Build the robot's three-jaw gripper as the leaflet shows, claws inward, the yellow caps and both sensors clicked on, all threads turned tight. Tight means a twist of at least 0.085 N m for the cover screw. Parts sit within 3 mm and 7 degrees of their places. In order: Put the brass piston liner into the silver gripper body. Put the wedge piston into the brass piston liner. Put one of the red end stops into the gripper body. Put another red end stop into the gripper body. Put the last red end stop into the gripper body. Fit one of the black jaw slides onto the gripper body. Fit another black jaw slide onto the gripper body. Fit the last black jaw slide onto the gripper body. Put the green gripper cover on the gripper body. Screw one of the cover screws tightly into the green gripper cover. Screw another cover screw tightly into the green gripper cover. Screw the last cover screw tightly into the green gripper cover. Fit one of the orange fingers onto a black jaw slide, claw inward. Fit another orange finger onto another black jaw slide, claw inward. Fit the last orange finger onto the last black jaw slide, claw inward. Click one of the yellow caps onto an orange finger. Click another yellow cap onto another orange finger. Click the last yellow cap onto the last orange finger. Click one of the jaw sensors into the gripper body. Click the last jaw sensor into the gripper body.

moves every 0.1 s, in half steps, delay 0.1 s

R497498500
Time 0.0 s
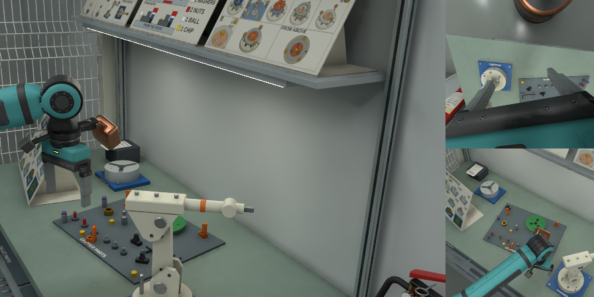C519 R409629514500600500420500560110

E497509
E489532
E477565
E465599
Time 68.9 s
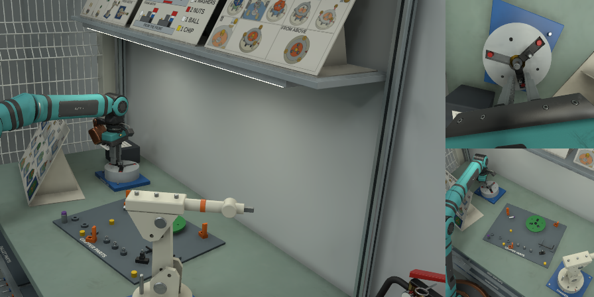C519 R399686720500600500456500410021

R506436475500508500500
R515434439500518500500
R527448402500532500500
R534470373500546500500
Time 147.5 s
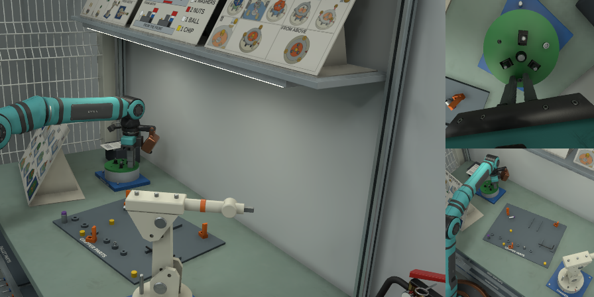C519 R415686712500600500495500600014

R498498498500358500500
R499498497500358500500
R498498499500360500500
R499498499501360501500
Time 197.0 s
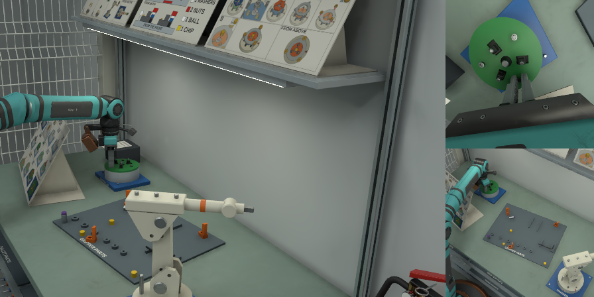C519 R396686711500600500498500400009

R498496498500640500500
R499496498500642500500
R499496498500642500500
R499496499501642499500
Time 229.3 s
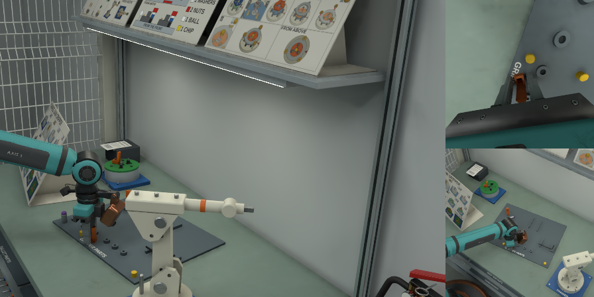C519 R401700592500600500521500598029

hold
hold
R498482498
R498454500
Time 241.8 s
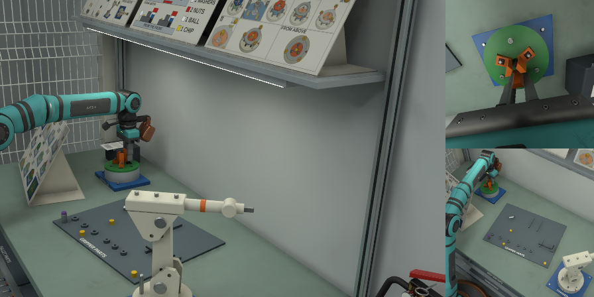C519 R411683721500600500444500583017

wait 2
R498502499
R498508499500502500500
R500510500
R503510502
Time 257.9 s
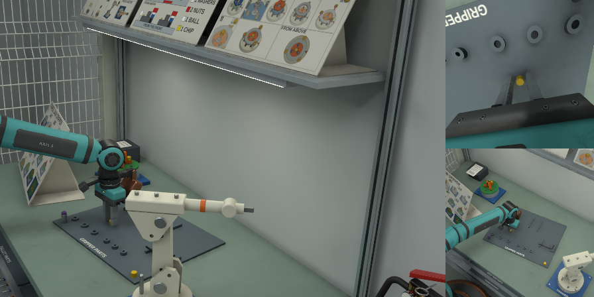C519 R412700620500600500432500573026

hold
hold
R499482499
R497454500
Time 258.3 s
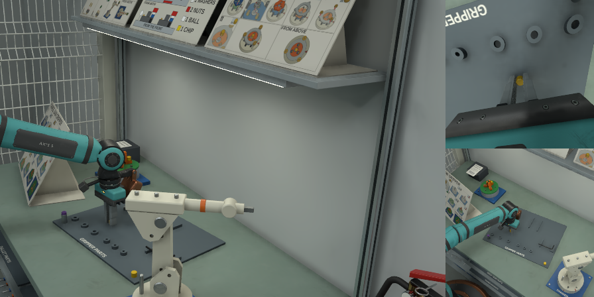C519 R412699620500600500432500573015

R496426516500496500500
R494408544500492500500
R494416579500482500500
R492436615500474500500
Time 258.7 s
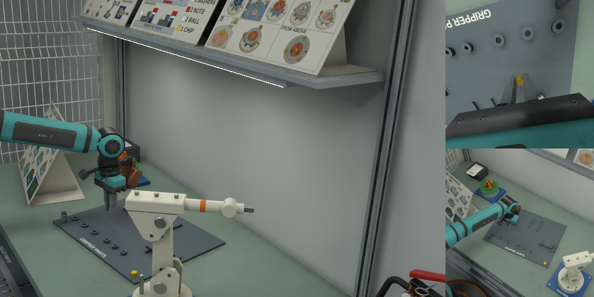C519 R411687625500600500429500570015

R489458637500464500500
R487470649500456500500
R486476653502452499500
R485478655503448500500
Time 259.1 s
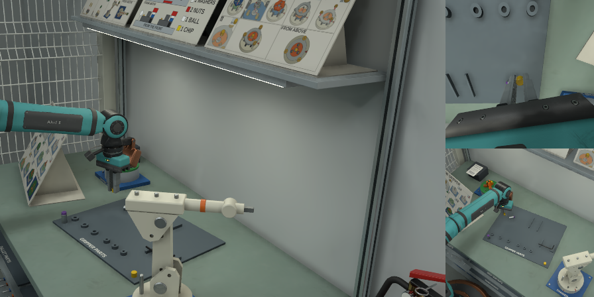C519 R410681649500600499415501552015

R487478655503448501500
R487478655501446502500
R487478655501448502500
R488478656502448499500
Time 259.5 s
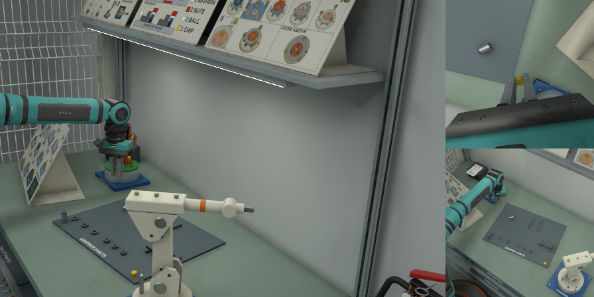C519 R408677675500600499403500524015

R489480653502454500500
R489480648502458500500
R489488632502468500500
R491500607502476500500
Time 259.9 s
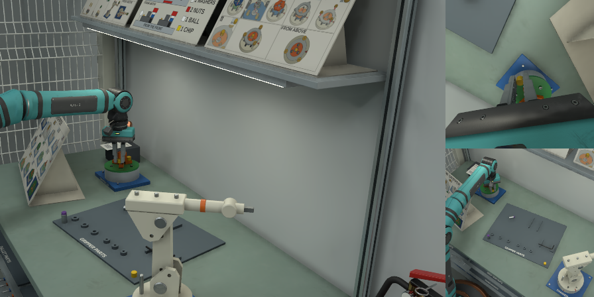C519 R407674699500600499400500499015

R492508572502486500500
R497508538
R497506514
hold
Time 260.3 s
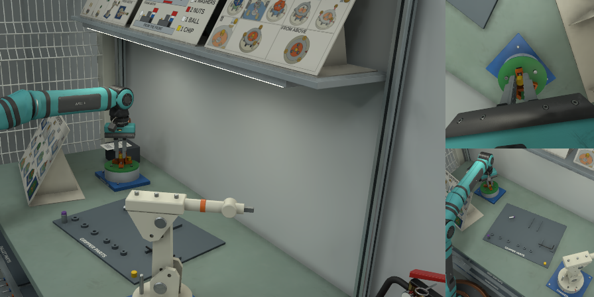C519 R406676709500600500400500493015

R498500498500500500500
hold
hold
hold
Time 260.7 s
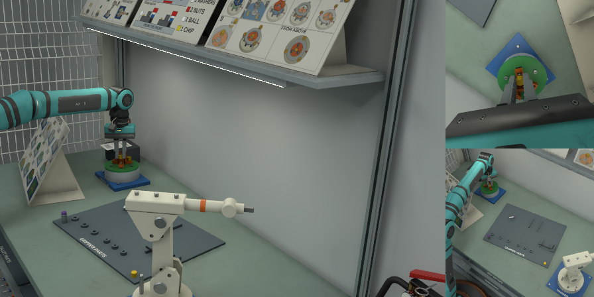C519 R406676709500600500400500493015

R500504498
R500512498
R500518498
R500518498
R498516498
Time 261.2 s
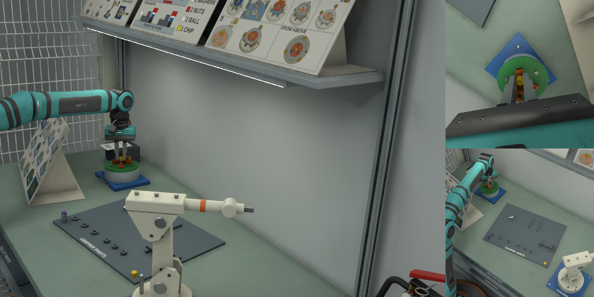C519 R406679709500600500400500493015

R498516498
hold
R498504500
hold
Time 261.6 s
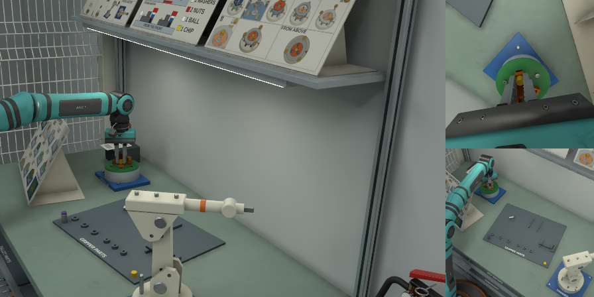C519 R406681709500600500400500493015

hold
R498500498
R498502496
R498506496
R500510498
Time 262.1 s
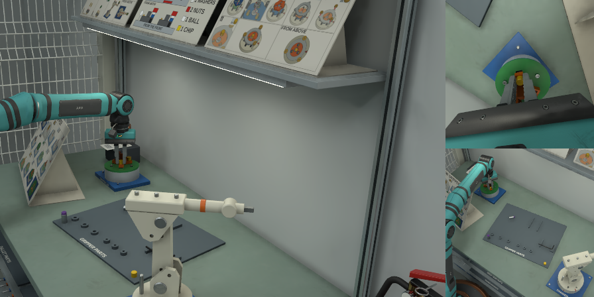C519 R406682708500600500400500493015

R500512498
R500516498
hold
hold
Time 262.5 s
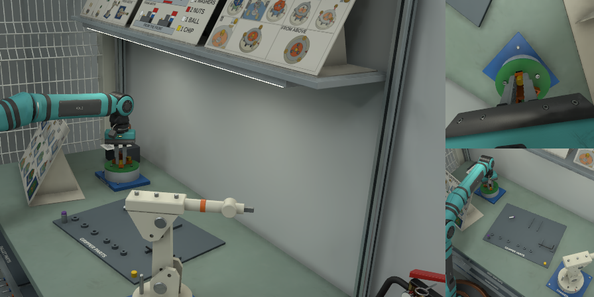C519 R406682709500600501400500493015

R498514498
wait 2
R498504498
R498494498
R498492498
hold
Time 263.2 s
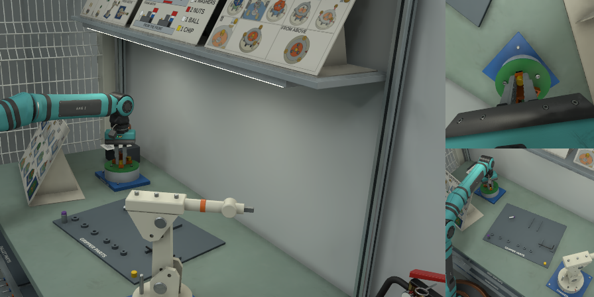C519 R406682709500600500400500493015

R498492498
hold
hold
R498492498500500500512
hold
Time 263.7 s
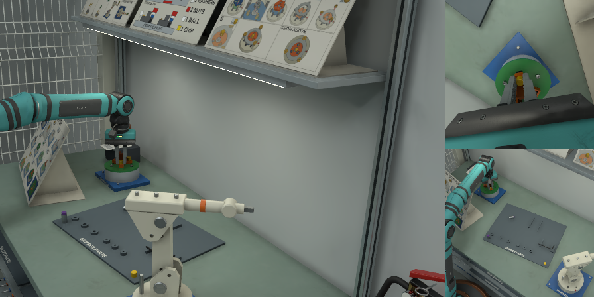C519 R406682709500600500400500493015

hold
hold
R500488494
R503464482
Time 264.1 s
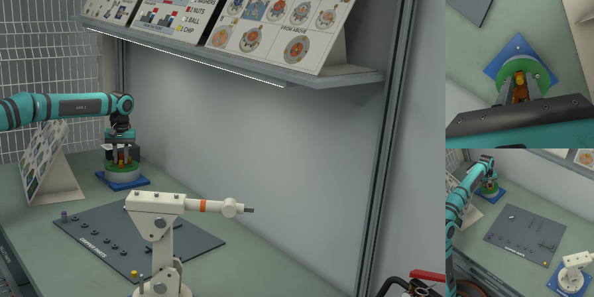C519 R406681708500600500400500493027

R509452453
R518458413500502500500
R524476375
R530492352500504500500
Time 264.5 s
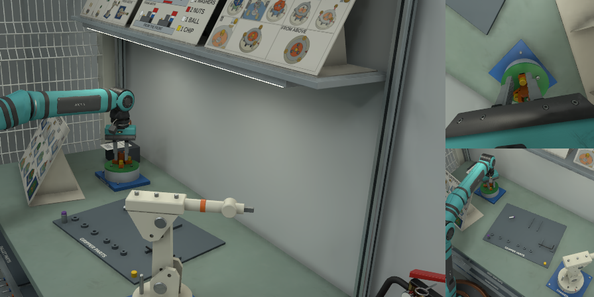C519 R408675700500600500400500494027

R532500342500504500500
R531504339500506500500
R532506337
R533506337498506498500
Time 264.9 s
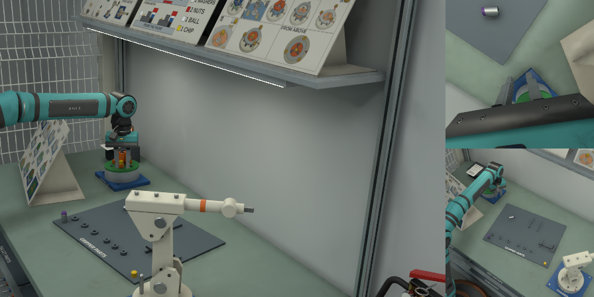C519 R413675674500600501400500496027

R534506337498506498500
R533506337498508498500
R533506339
R531504338498506500500
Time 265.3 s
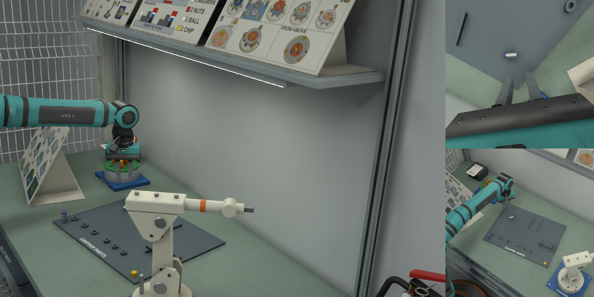C519 R419677647500600501400500500027

R532506338498506500500
R533504336498508500500
R533504335
R533504337498506500500
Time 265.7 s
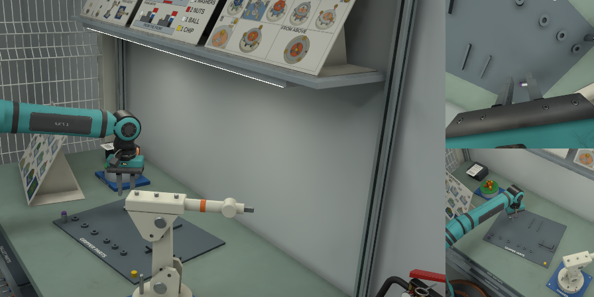C519 R425678620500600501400500504027

R534506337498506498500
R533504338498508498500
R533504338
R533506337498506500500
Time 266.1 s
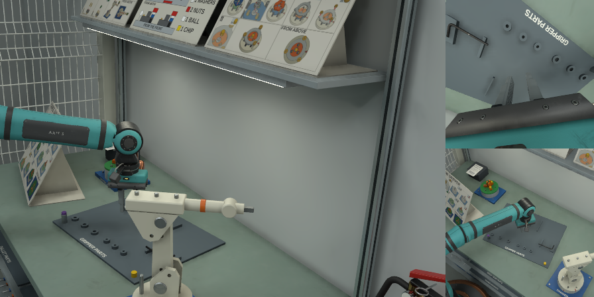C519 R431679594500600501400500507027

R534506337498506500500
R533506337498506500500
R531512340
R531524350498504500500
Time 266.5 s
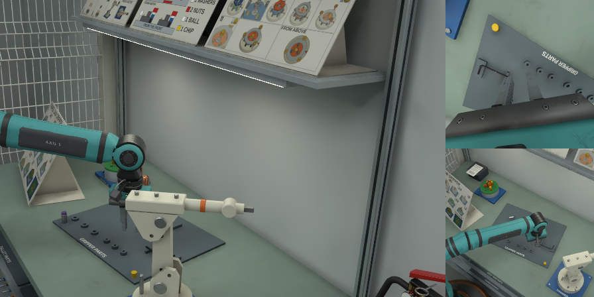C519 R436680567500600501401500510027

R525548379
R517576420
R507576459
R502552484
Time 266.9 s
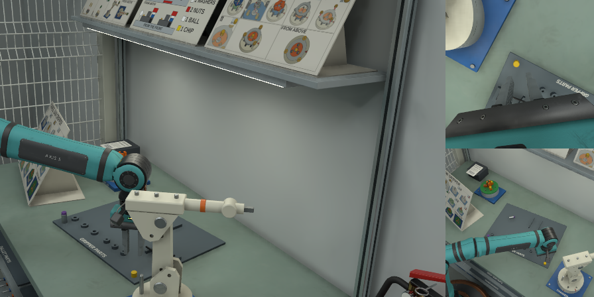C519 R440689548499600501401499512027

hold
R498504498
hold
hold
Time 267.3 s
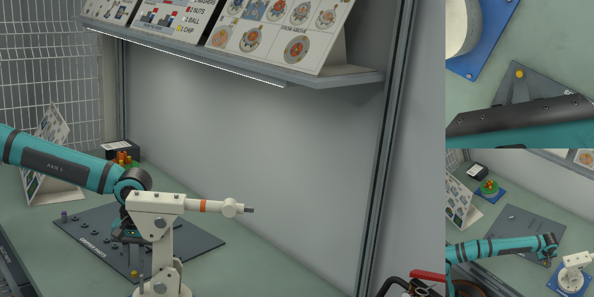C519 R441694547499600500401499512027

R498512500
R498526500
R498532500
R498526500
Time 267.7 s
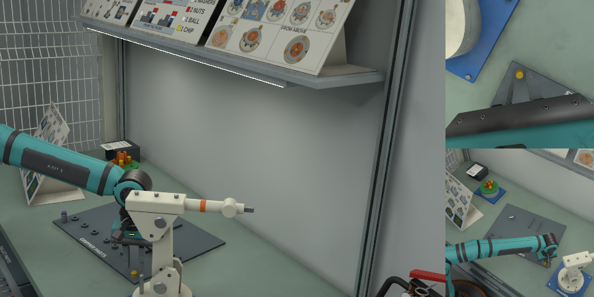C519 R441697547499600500401499512027

R498512500500500498500
hold
hold
hold
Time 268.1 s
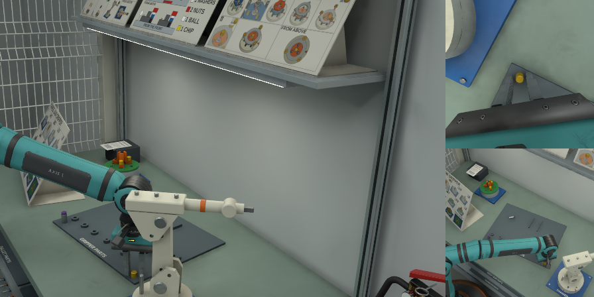C519 R441700547500600500401500512027

R498498498500500500473
hold
hold
hold
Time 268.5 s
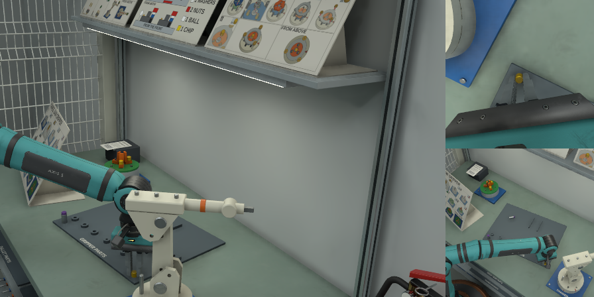C519 R441700547500600500401500512015

R496480500
R496450500
R495414511
R491384527500498500500
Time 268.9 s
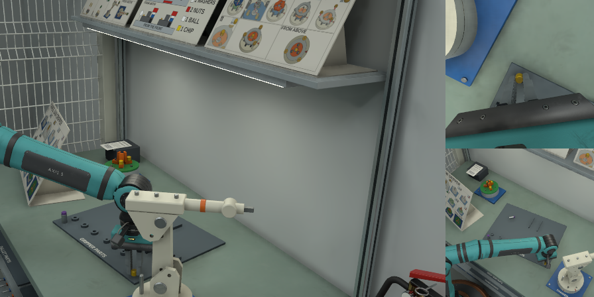C519 R441696547500600500401500512015

R483386558500492500500
R473410598500486500500
R466440630500480500500
R460464650500476500500
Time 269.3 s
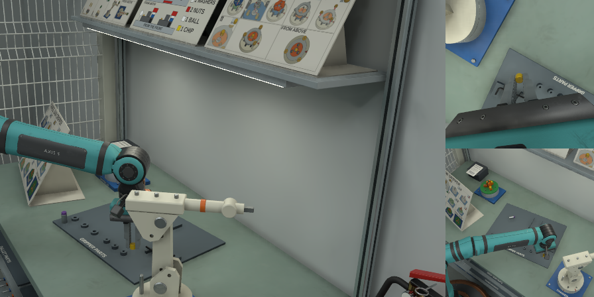C519 R438679558500600500400500507015

R458476656502472500500
R457482659502470500500
R457484661502468500500
R457484662502466500500
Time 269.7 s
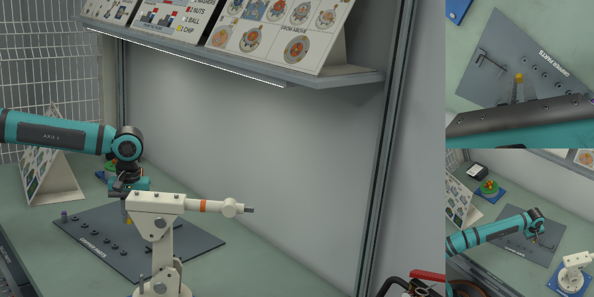C519 R432675583500600499400500491015

R458484660502464500500
R458484659502462500500
R457484661502462500500
R459484661502460501500
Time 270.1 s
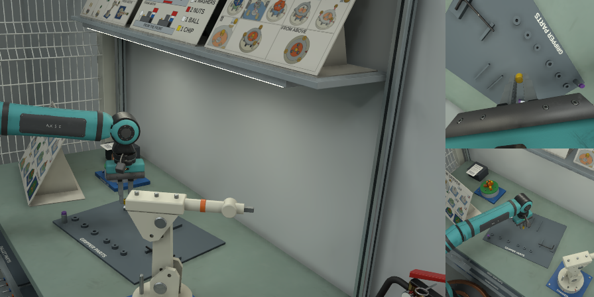C519 R425672610501600499404500471015

R459482661502460501500
R458484660502460501500
R458484661502460501500
R457484661502460501500
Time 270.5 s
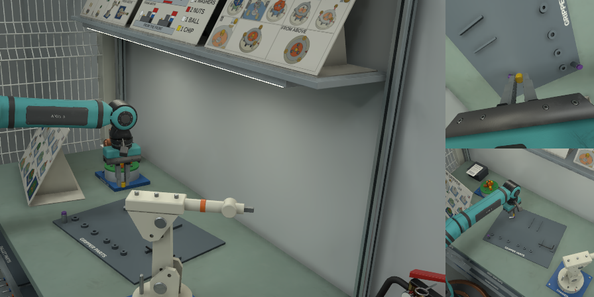C519 R419670636501600499413500450015

R458484662502460501500
R459484661502462501500
R459482660502462501500
R457484662502464501500
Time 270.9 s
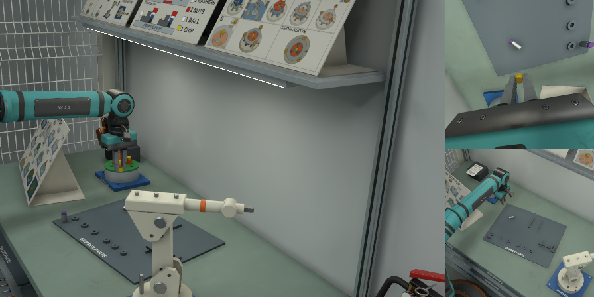C519 R412667663500600499426500432015

R457484662501466501500
R459484661501468501500
R459486663503470500500
R459486660502470499500
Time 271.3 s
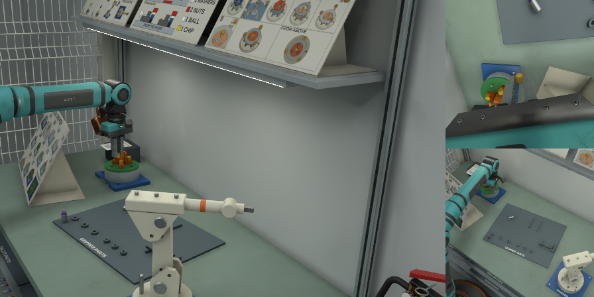C519 R406664689500600499441499419015

R461496652502474499500
R464516640500478500500
R471544608501484502500
R482572567
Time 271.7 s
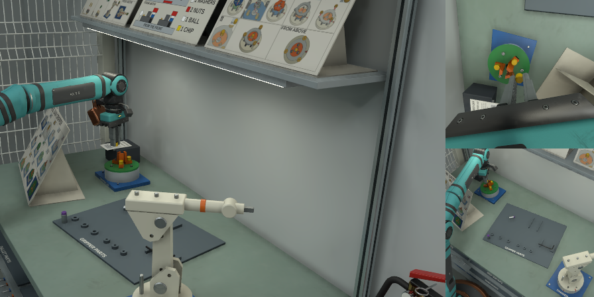C519 R399665714500600499453500412015

R491572530503494501500
R497550508
R498524501
hold
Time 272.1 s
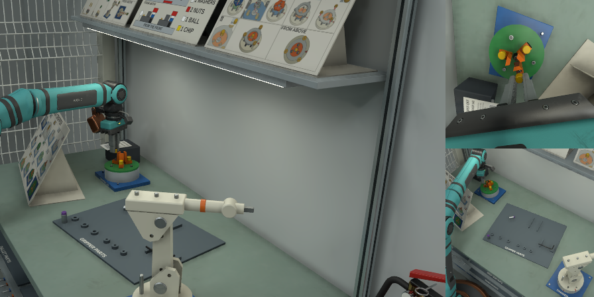C519 R398676720500600500456500410015

hold
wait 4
R501498497
hold
hold
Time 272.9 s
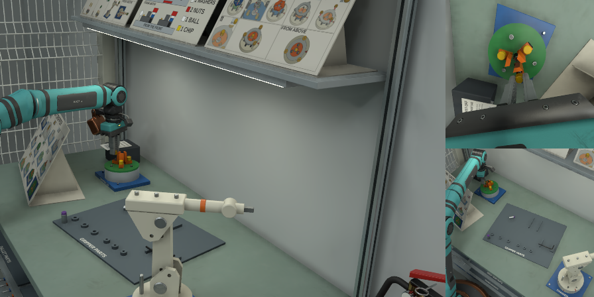C519 R398676721500600500456500410015

hold
R498506496
R500512496
R500516496
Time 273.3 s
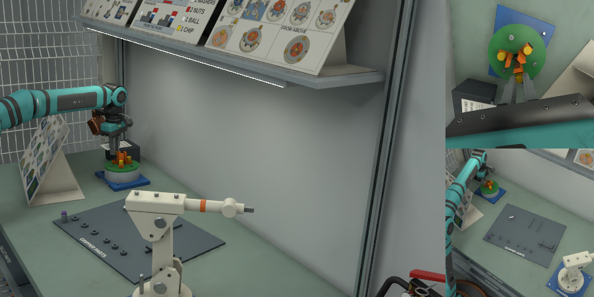C519 R398677720500600500456500410015

R501516497
R499516498
R499516498
hold
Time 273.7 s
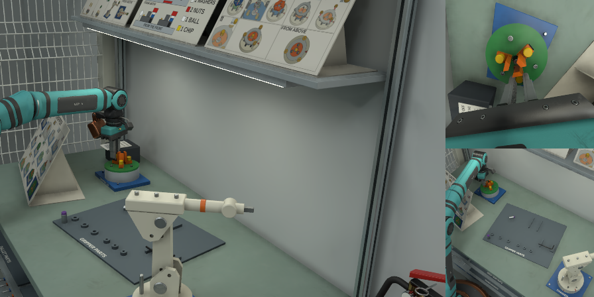C519 R398680720500600500456500410015

R499506498
hold
hold
hold
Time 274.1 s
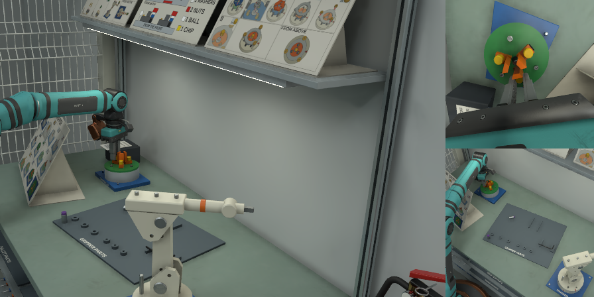C519 R398682720500600500456500410015

R497498499499500498500
R497502499
R497506499
R497510499499500498500
R497512499
